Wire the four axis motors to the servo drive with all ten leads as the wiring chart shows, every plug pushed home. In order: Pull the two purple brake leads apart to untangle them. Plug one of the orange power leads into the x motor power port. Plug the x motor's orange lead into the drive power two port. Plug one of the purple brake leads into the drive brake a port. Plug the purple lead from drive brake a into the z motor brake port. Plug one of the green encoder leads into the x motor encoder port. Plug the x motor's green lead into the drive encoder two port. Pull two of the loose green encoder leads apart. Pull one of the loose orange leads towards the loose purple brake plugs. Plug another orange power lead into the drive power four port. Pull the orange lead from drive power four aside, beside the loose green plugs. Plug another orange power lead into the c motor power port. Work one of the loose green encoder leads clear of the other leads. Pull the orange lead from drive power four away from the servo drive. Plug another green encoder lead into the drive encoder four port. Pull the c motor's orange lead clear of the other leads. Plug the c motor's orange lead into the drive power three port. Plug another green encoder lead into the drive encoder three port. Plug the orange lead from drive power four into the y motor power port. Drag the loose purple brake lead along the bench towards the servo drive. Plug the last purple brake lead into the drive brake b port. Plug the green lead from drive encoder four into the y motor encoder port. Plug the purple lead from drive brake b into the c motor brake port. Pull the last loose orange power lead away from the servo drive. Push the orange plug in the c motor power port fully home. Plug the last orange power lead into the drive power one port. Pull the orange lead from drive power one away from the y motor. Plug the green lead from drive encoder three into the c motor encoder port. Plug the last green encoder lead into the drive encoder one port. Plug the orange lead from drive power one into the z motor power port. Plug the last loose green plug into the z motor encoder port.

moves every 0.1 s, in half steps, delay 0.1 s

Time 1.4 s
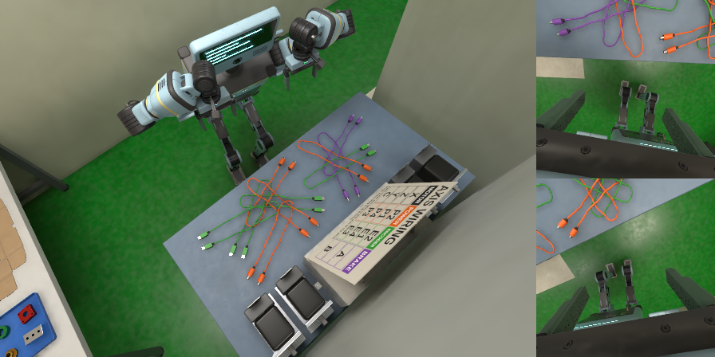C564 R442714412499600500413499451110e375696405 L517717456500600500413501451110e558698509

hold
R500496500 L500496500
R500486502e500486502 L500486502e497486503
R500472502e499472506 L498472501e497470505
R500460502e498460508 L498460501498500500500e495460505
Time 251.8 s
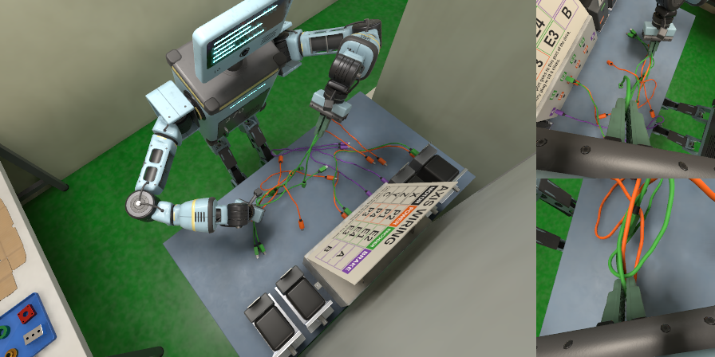C564 R470780354519588543590501457005e383722335 L526703386471589464421500562004e573681471

R480506489 L513496505
R475510486 L518496509
R469512482 L524494510
R468512480 L524494510
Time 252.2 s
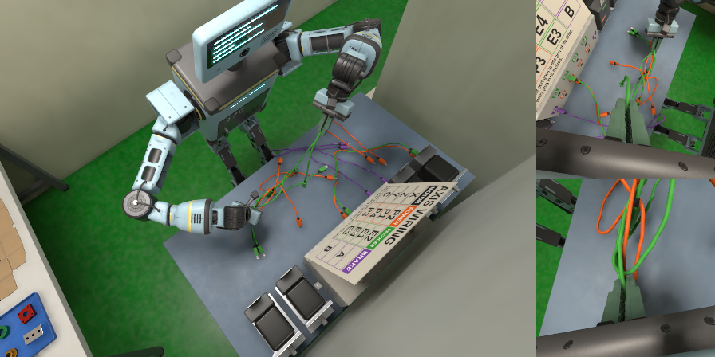C564 R466782351520588543590501457005e378722336 L530702387471589464421500562004e574682473

R468512480 L524494510
R468514480 L524494510
R468514480 L526494511
R466514479 L526494511
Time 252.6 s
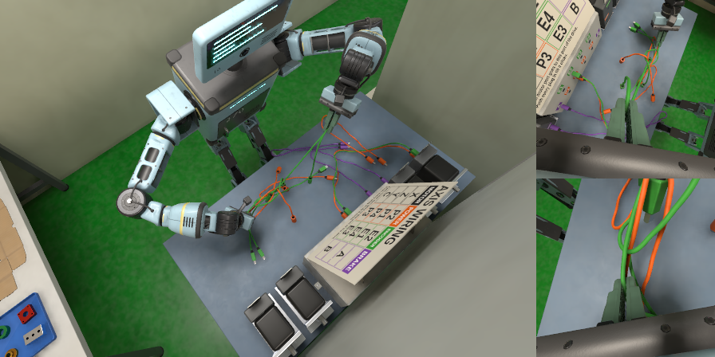C564 R459785347520588543590501457005e373722338 L535701389471589463421500562004e575683476

R468514480e478490507 L526494511
R469512482 L524492510
R477508486 L518492509
R484508490 L513494507e500492510
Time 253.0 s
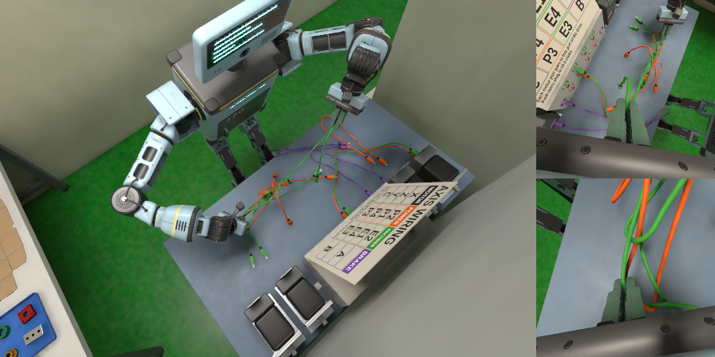C564 R453787343520588543590500457005e369721340 L540700391471588463421500562004e576684478

R491506494
hold
hold
R498502500
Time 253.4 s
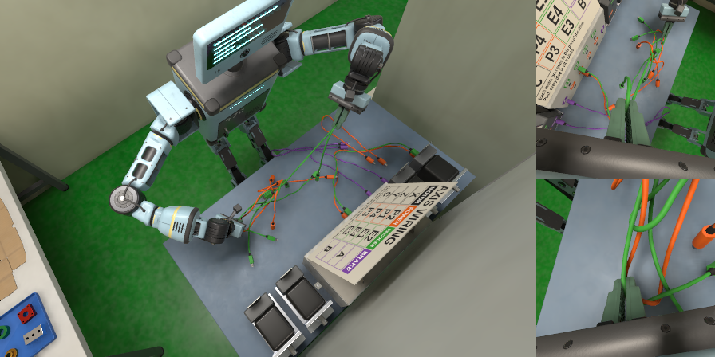C564 R452788342520588543590501457005e368721340 L541700391471589463421500562004e576683479

hold
hold
hold
hold
